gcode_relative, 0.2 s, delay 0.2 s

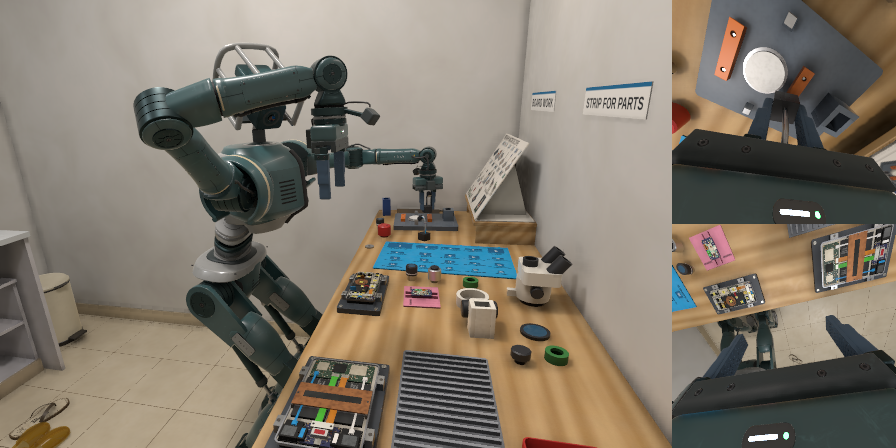R 336 -343 332, 0 0 -100, 0 -100 0, 110. L 510 489 80, 0 0 -100, 94 34 0, 32. Base. Camera 530 -1083 484, -24 93 -29, 97 24 -5

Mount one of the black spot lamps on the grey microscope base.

T2 G91 G1 X-14.9 Y26.1 Z-0.1 A-0.1 B-0.3 C-5.6 S0.3
